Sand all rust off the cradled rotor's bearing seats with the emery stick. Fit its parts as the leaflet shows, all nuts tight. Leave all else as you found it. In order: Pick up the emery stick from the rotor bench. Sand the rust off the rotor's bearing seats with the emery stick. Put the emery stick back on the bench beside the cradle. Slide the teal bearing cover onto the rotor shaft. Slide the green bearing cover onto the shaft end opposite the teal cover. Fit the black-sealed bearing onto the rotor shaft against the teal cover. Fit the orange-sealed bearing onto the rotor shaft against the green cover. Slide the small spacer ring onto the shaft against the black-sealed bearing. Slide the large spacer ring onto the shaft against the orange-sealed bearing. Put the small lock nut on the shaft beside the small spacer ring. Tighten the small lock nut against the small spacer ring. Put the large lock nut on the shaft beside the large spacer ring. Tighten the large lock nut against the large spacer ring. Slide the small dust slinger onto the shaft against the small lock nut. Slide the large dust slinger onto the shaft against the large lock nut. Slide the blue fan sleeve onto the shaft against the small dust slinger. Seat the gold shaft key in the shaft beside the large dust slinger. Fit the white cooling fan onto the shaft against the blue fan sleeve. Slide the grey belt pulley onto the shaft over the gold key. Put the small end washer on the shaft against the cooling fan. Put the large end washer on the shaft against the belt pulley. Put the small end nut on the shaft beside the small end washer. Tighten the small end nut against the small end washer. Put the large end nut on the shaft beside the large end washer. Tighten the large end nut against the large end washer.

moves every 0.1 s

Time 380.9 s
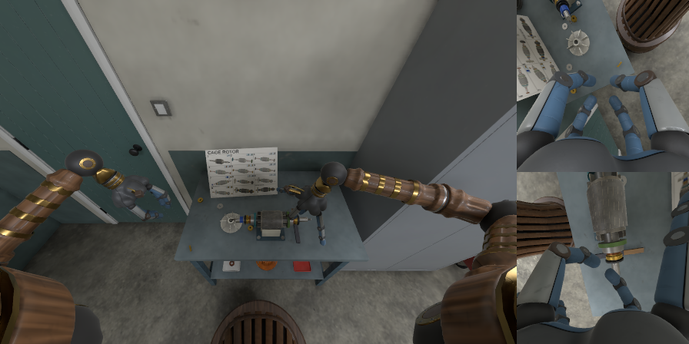C546 R543676350473596500578521559019t500480662i643500661m500519663r354500657e653599301 L400656345542591501526488404043t500531679i531500679m500469679r468500679e337614248 E500546

B497500506
B489501520
B480501537
B473501548
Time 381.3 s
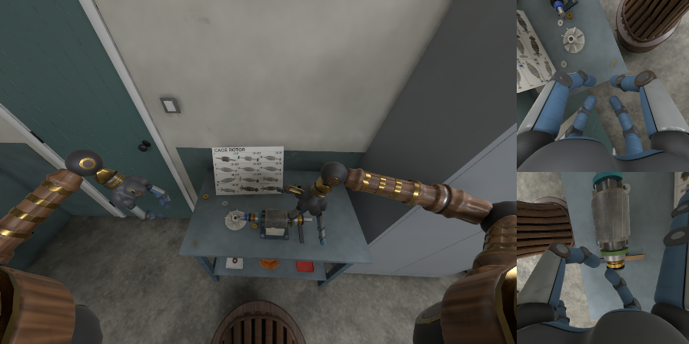C546 R543677349473596500578522559019t500480662i643500661m500519663r354500657e653599298 L399656344542591500526488404043t500531679i531500679m500469679r468500679e337614245 E500546

B472501549
B477501540
B487500523
hold
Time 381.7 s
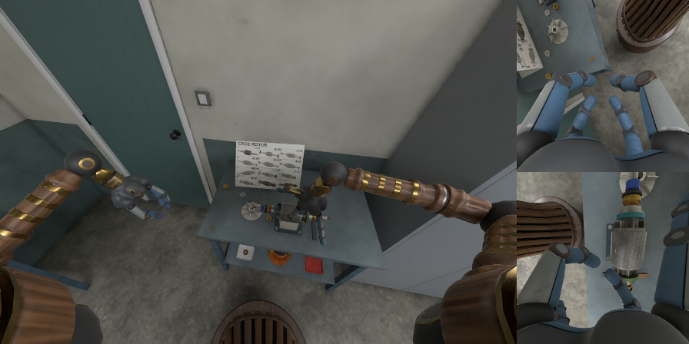C546 R544676351474597501578521559019t500480662i643500661m500519663r354500657e654599304 L400656346543590501527489404043t500531679i531500679m500469679r468500679e339615249 E500546

hold
hold
hold
hold
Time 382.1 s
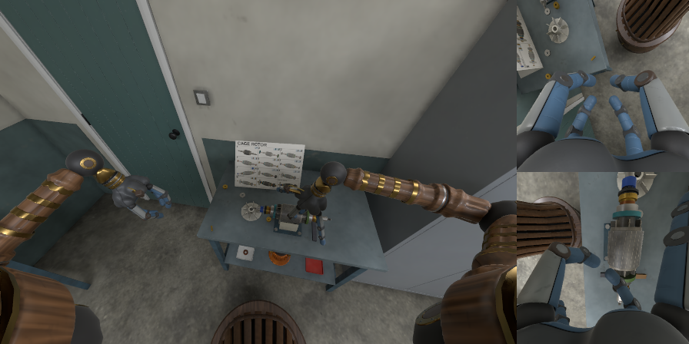C546 R543677350473596500578522559019t500480662i643500661m500519663r354500657e653599300 L400657345542591500526488404043t500531679i531500679m500469679r468500679e337614246 E500546

hold
hold
hold
hold
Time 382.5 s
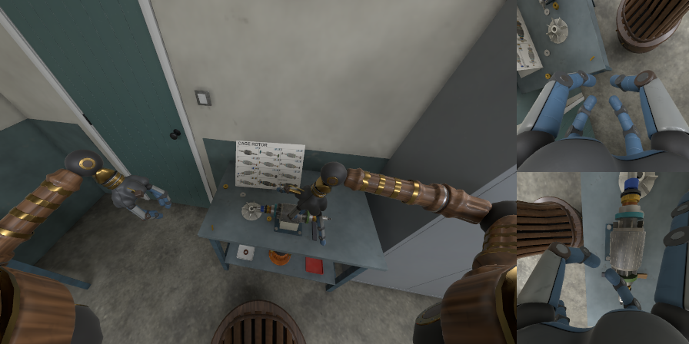C546 R543676350474596500578521559019t500480662i643500661m500519663r354500657e654599301 L400656345542591501526488404043t500531679i531500679m500469679r468500679e338614248 E500546

R499501500
R489503499500501499500
R477508500501502498500
R464513502501502498500
